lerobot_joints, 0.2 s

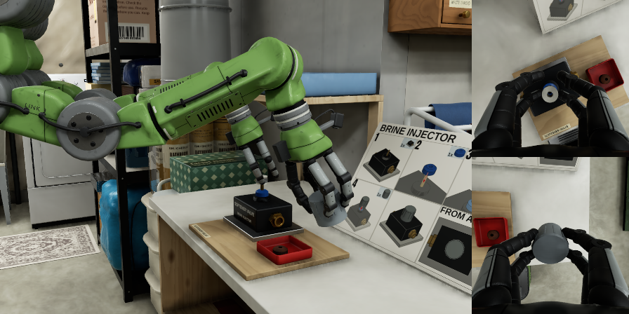R joints 21 -16 76 55 143 114 -151, 554 -373 174, 35 -13 -93, 2 -99 14, 35, tips 18 -26 146, 18 25 146, -18 25 146, -18 -25 146. L joints -24 3 59 47 149 100 -121, 615 -36 149, 40 -17 -90, -40 -92 0, 19, tips 19 18 146, 18 -17 146, -18 -19 147, -18 19 147. Torso joints 740. Base. Camera 108 -1000 403, 40 90 -19, 91 -40 -1
{"right_j1.pos": 20.5, "right_j2.pos": -16.1, "right_j3.pos": 76.0, "right_j4.pos": 55.2, "right_j5.pos": 142.9, "right_j6.pos": 113.8, "right_j7.pos": -150.7, "right_grip.pos": 28, "right_thumb_x.pos": 18.3, "right_thumb_y.pos": -25.6, "right_thumb_z.pos": 145.8, "right_index_x.pos": 18.4, "right_index_y.pos": 25.2, "right_index_z.pos": 145.8, "right_middle_x.pos": -18.4, "right_middle_y.pos": 25.3, "right_middle_z.pos": 145.7, "right_ring_x.pos": -18.4, "right_ring_y.pos": -25.3, "right_ring_z.pos": 145.7, "left_j1.pos": -23.7, "left_j2.pos": 2.7, "left_j3.pos": 59.5, "left_j4.pos": 46.8, "left_j5.pos": 149.0, "left_j6.pos": 100.3, "left_j7.pos": -120.7, "left_grip.pos": 15, "left_thumb_x.pos": 18.8, "left_thumb_y.pos": 17.6, "left_thumb_z.pos": 146.4, "left_index_x.pos": 18.4, "left_index_y.pos": -17.5, "left_index_z.pos": 146.2, "left_middle_x.pos": -18.4, "left_middle_y.pos": -19.2, "left_middle_z.pos": 146.6, "left_ring_x.pos": -18.4, "left_ring_y.pos": 19.4, "left_ring_z.pos": 146.9, "t1.pos": 740.3, "forward.pos": 0.0, "left.pos": 0.0, "turn_left.pos": 0.0}

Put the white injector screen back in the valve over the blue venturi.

{"right_j1.pos": 20.5, "right_j2.pos": -16.1, "right_j3.pos": 76.0, "right_j4.pos": 55.2, "right_j5.pos": 142.9, "right_j6.pos": 113.8, "right_j7.pos": -150.7, "right_grip.pos": 16, "right_thumb_x.pos": 17.7, "right_thumb_y.pos": -9.2, "right_thumb_z.pos": 140.6, "right_index_x.pos": 23.4, "right_index_y.pos": 0.2, "right_index_z.pos": 135.8, "right_middle_x.pos": -13.4, "right_middle_y.pos": 1.3, "right_middle_z.pos": 136.7, "right_ring_x.pos": -13.4, "right_ring_y.pos": -0.3, "right_ring_z.pos": 135.7, "left_j1.pos": -23.7, "left_j2.pos": 2.6, "left_j3.pos": 58.9, "left_j4.pos": 46.9, "left_j5.pos": 149.3, "left_j6.pos": 99.6, "left_j7.pos": -120.3, "left_grip.pos": 15, "left_thumb_x.pos": 18.8, "left_thumb_y.pos": 17.8, "left_thumb_z.pos": 146.4, "left_index_x.pos": 18.4, "left_index_y.pos": -17.8, "left_index_z.pos": 146.3, "left_middle_x.pos": -18.4, "left_middle_y.pos": -8.4, "left_middle_z.pos": 143.0, "left_ring_x.pos": -18.4, "left_ring_y.pos": 8.4, "left_ring_z.pos": 143.9, "t1.pos": 740.4, "forward.pos": -0.1, "left.pos": 0.1, "turn_left.pos": 0.0}
